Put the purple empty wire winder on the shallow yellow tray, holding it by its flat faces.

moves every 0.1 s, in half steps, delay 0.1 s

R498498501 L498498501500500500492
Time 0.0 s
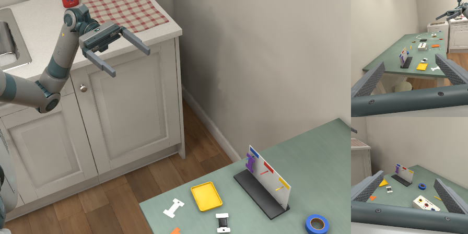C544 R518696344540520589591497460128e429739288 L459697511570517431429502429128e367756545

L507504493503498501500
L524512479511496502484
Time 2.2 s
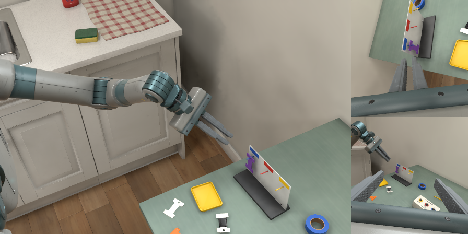C544 R518696344540520589591497460128e429739288 L531735461570571492443549435013e431731517

L524522496
hold
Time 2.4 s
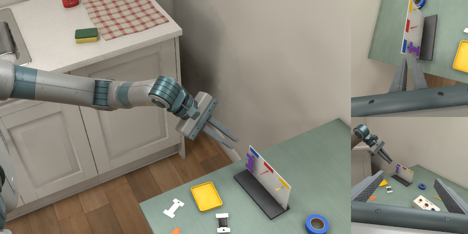C544 R518696344540520589591497460128e429739288 L534737461570571492442549435013e432731516

hold
hold
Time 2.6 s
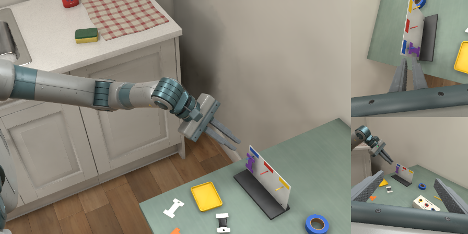C544 R518696344540520589591497460128e429739288 L534738461570571492442549435013e432731516

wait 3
L495496503
hold
hold
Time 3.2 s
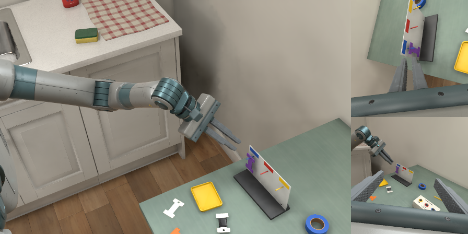C544 R518696344540520589591497460128e429739288 L534738461570571492442549435013e432731516

hold
L500498500
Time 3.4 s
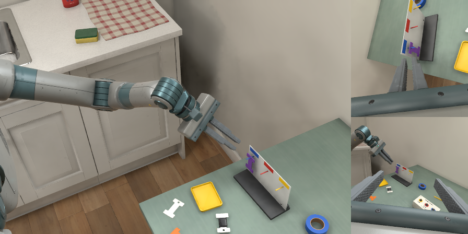C544 R518696344540520589591497460128e429739288 L534738461570571492442549435013e432731516

L511504495500498500500
L524512489500496500500e515486487
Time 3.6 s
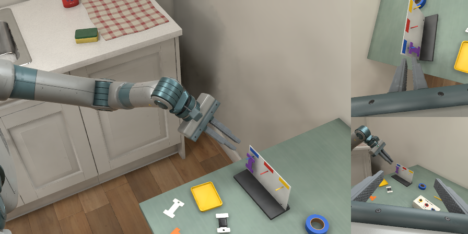C544 R518696344540520589591497460128e429739288 L535738461570571492442549435013e432731515

L529518490e516480492
L527518494e514478500
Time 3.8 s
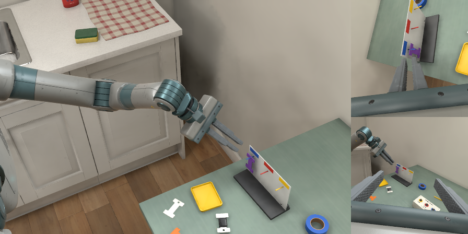C544 R518696344540520589591497460128e429739288 L537739460570571493443549434013e433730514

L518516498e507488500
L512514499e505496497
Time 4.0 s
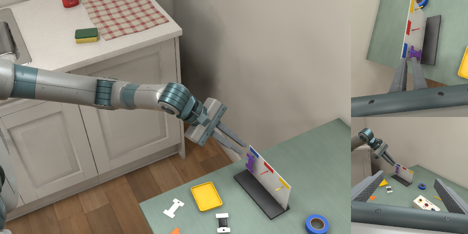C544 R518696344540520589591497460128e429739288 L539741459570571493443549434013e434729515

L508512497e503500493
L506512494
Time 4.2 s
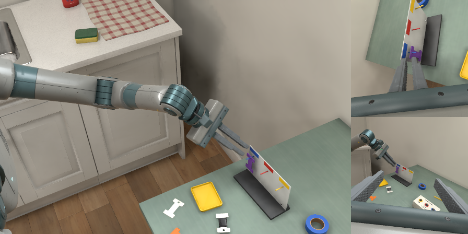C544 R518696344540520589591497460128e429739288 L540742459570571493443549434013e434728514

L503510493
L501512494
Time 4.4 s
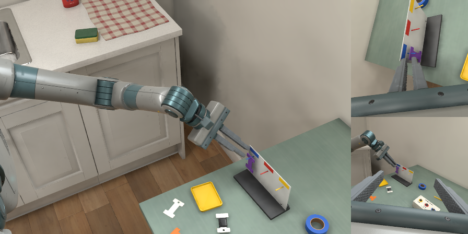C544 R518696344540520589591497460128e429739288 L541743458570571493443549434013e434729514

L499512496498504504500
L498512494493508512500
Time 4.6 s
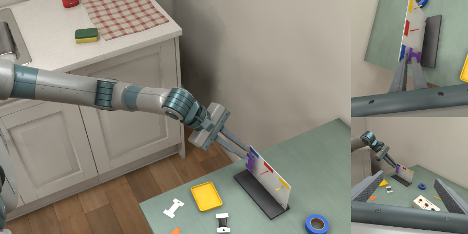C544 R518696344540520589591497460128e429739288 L541745458570571493443549434013e434729514

L498510494489514519500
L498506494483518526500
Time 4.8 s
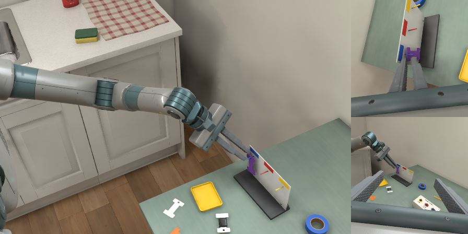C544 R518696344540520589591497460128e429739288 L541746457566574489438545435013e435728514

L497504495481520529500
L495504496481520529500
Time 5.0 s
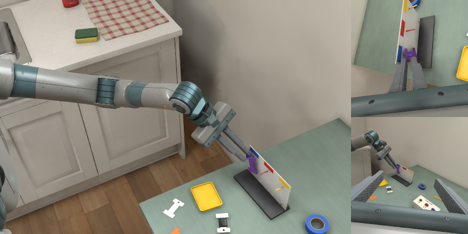C544 R518696344540520589591497460128e429739288 L542746457561578484433538436013e436726514

L495500496487514521500
L496498498493508512500
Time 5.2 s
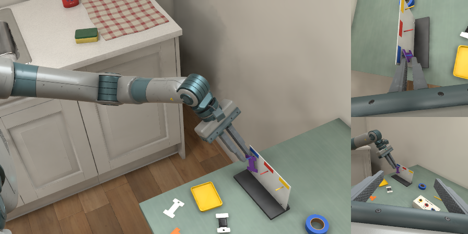C544 R518696344540520589591497460128e429739288 L541747456551582475426528439013e438722513

hold
L498496501498502501487
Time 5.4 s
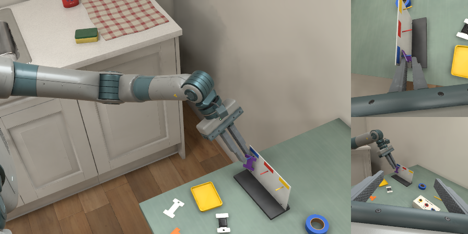C544 R518696344540520589591497460128e429739288 L541747456549583474425526439013e439722513

hold
L497498502500500500500
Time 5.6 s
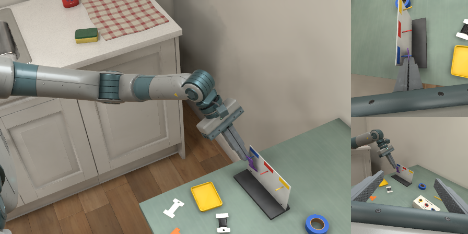C544 R518696344540520589591497460128e429739288 L541747456549583473424525440002e439721513

hold
hold
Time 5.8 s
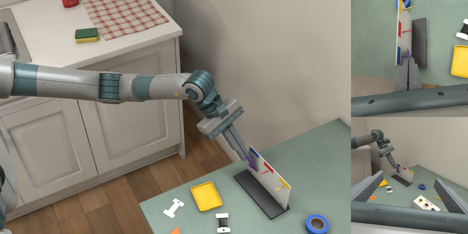C544 R518696344540520589591497460128e429739288 L541747456549583473424525440002e439721513

hold
L492498498
L487496494
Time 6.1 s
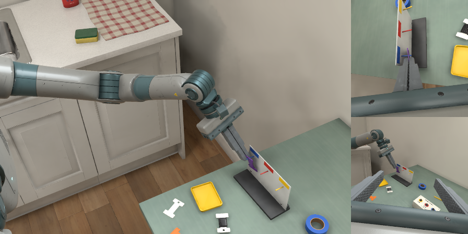C544 R518696344540520589591497460128e429739288 L541747456549583473424525440002e439721513

L479496490
L473492485
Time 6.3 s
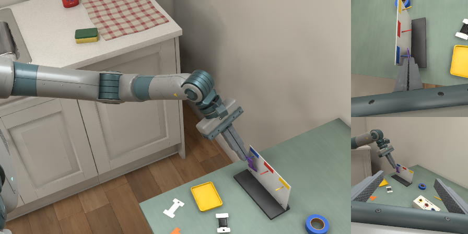C544 R518696344540520589591497460128e429739288 L540747456549583474425525440002e438722514

L462488480497496502500
L452484475492492506500
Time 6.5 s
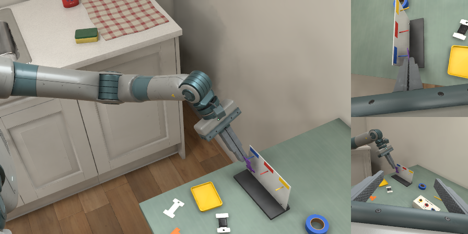C544 R518696344540520589592497460128e429739288 L538746454549583474425526439002e438723514

L444484470483484511500
L441488470477476516500e489530483
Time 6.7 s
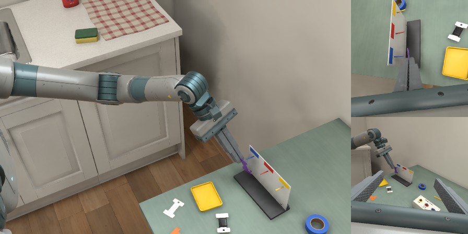C544 R518696344540520589592497460128e429739288 L534745452549583473426523437002e437724514

L446494474473472521500e490534478
L453498476470470523500
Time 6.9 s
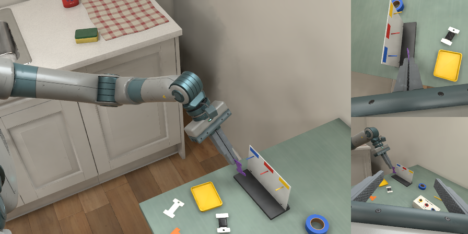C544 R518696344540520589592497460128e429739288 L530744450547583471430515430002e435727513

L459502479470470523500
L463502481470468523500
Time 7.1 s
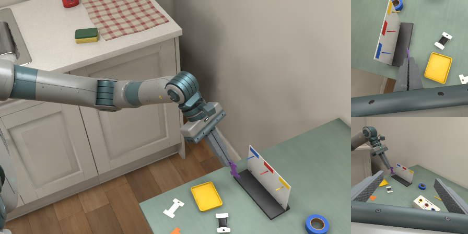C544 R518696344540520589592497460128e429739288 L526744448544584467435504424002e435730511

L464504483471468522500
L464504483471470522500
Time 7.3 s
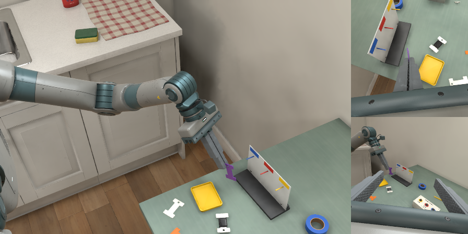C544 R518696344540520589592497460128e429739288 L523745446542583464443493418002e433733510

L466504482471470522500
L466502482471470522500
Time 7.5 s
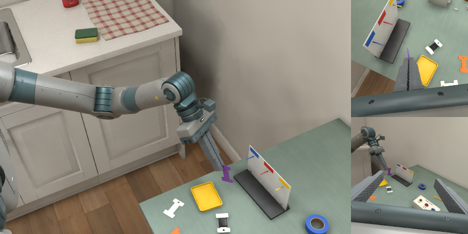C544 R518696344540520589592497460128e429739288 L520745445540583461451483415002e432736508

L466502482471470522500
L466502482471470522500
